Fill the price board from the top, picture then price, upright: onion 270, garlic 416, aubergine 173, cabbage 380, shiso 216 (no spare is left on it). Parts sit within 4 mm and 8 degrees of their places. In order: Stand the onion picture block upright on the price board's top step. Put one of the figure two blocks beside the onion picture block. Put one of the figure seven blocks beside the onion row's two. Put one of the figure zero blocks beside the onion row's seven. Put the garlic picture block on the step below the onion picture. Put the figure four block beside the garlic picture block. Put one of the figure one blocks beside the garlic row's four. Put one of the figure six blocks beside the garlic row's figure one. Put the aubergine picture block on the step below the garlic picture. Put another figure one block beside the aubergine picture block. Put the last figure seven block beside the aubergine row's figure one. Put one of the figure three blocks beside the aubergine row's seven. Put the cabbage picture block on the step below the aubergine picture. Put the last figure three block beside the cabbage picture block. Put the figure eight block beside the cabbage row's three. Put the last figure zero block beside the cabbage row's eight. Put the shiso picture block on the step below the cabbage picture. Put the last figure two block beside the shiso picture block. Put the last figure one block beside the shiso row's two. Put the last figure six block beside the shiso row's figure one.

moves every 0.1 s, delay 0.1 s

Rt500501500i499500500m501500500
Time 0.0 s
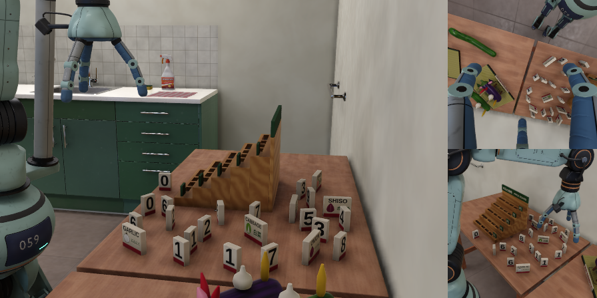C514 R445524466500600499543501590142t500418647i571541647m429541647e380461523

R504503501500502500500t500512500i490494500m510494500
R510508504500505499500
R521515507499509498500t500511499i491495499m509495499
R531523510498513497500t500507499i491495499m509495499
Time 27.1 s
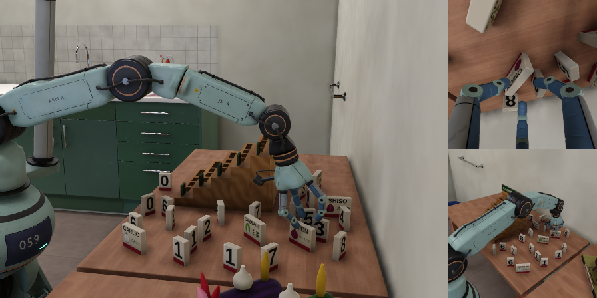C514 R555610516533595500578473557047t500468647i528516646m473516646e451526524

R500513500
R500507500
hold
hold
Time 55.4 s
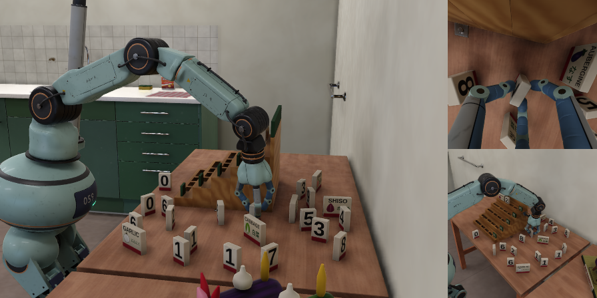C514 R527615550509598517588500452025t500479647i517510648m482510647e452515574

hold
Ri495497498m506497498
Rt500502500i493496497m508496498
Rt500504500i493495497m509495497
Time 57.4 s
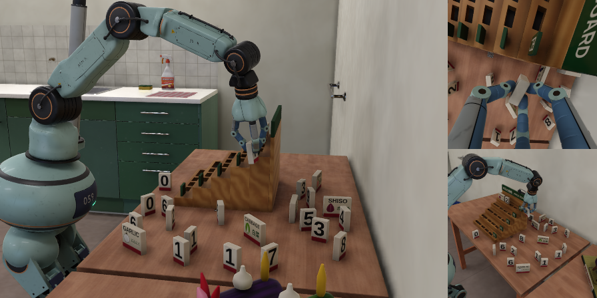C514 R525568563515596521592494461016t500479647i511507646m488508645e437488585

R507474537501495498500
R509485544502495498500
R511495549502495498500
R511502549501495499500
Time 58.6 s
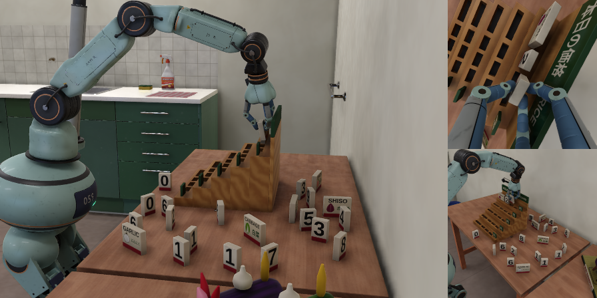C514 R536569607515595528597491477016t500479647i511508646m488508645e442489600

hold
hold
R500500500
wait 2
R500502500502497503500
R500505500504494505500
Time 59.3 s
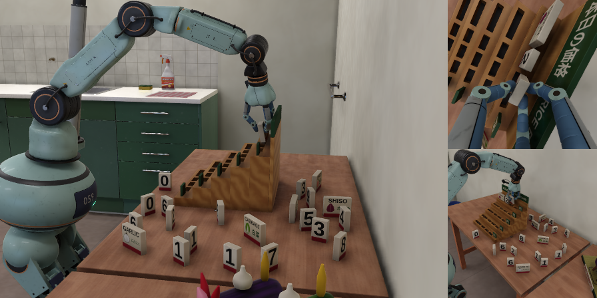C514 R536569607515595528597491478016t500479647i511508646m488508645e443491600

R501507500
R500506500
R498505499501500500500
R496505498
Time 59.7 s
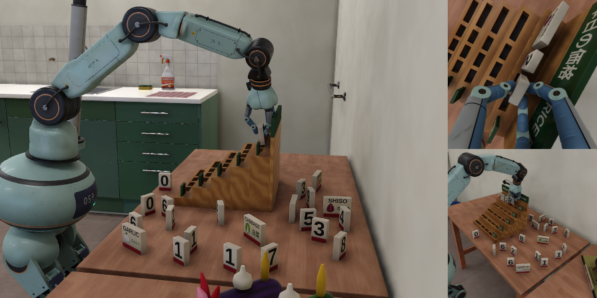C514 R535571607510594532598496482016t500479647i511508646m488508645e446493599

R497505497
R498504498499500501500
R500505500497500503500
R503506503495500505500
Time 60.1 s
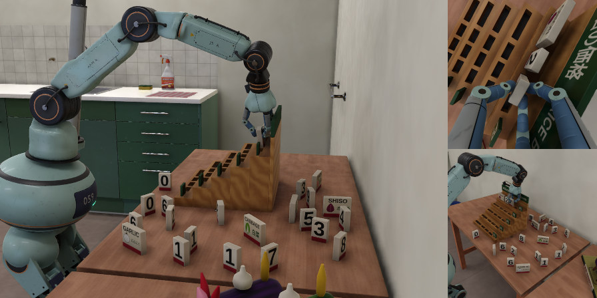C514 R534573606509595531598497482016t500479647i511507646m489508645e446494599

R504506504494501505500
R503504504494501504500
R502502502496500502500
R501502501498500502500t500500499i503500501m497500502
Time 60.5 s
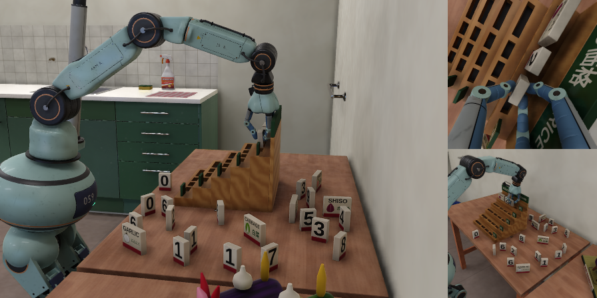C514 R535576607503597523598502481016t500479647i511507646m488508645e449498601

Rt500501498i505501502m496500503
Ri507501502m494499503
Rt500504497i508502503
Rt500505497i509503503m495498501
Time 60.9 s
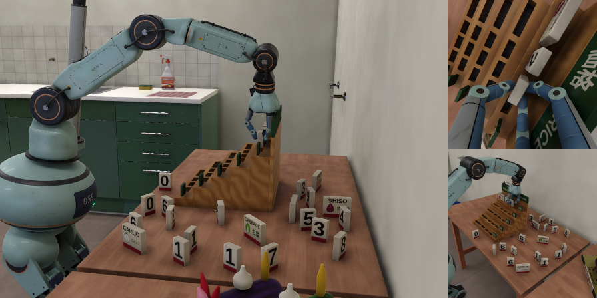C514 R535576607502597522598503481020t500477647i513507646m486508648e450498601

Rt500504498i507502502m497498500
Rt500501500i501500500m499499500
Rt500498501i500500499m499500500
Rt500496500i502501499m497502500
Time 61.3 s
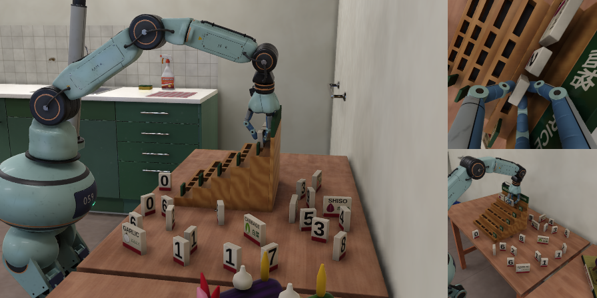C514 R535576607502597523598502481020t500477646i513507647m486509647e450498601

Rt500495500i505503500m495503500
Rt500491500i513508501m487507500
Rt500496500i515510501m487507499
Rt500501500i515510501m488507499
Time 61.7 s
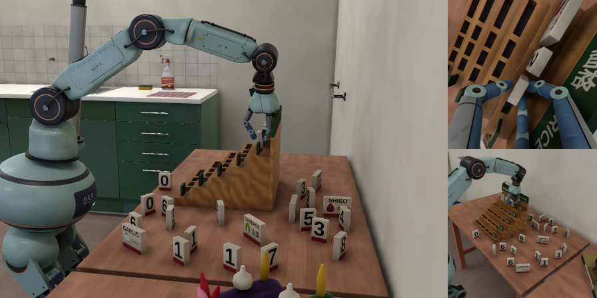C514 R535576607502597522598503481033t500470647i518509646m479511647e450498602

Rt500503500i511510500m492506499
R503499500i508509500
R503499500m497504500
R503498500i504508500m499504500
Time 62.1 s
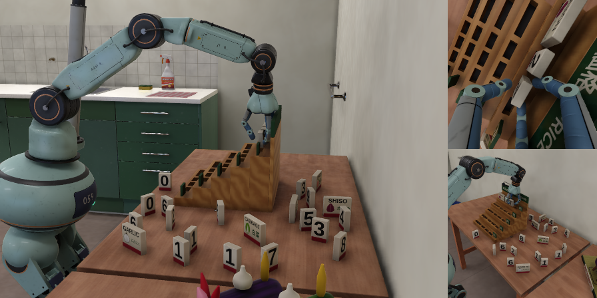C514 R534576607502597522598502481044t500472647i527513646m471515646e449497602

R503496500i503508501m500503500
R503488500i502508501m501503501
R502481499i501508501m502502501
R498479497500501500500i499507501m503502501
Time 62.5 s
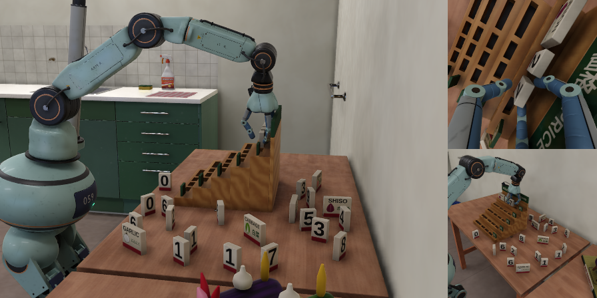C514 R534574608502597522598503482046t500472647i529515647m471516646e448496602

R491482493500503500500i498506500m503501500
R475493487499506500500i498502500m503498500
R460502481498508500500i497495500m502497500
R452508477498509499500i497494500
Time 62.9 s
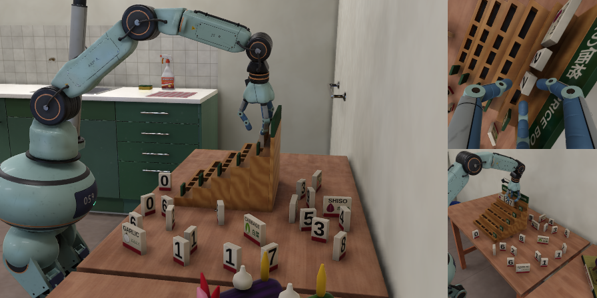C514 R527569603504598521597501476045t500472647i527520647m475516647e439485601

R450512476498509499500i498495500
R450514476498510499500
R452516477497510499500
R451518477497509499500
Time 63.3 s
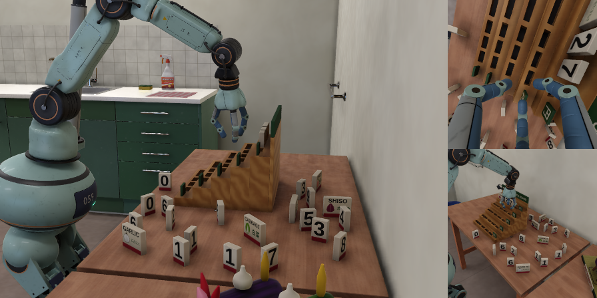C514 R506574593509598517592498462041t500472647i525515647m475514647e423473599

R452520477498509498500
R452521477498509498500
R453522478498509499500
R453523478498509499500
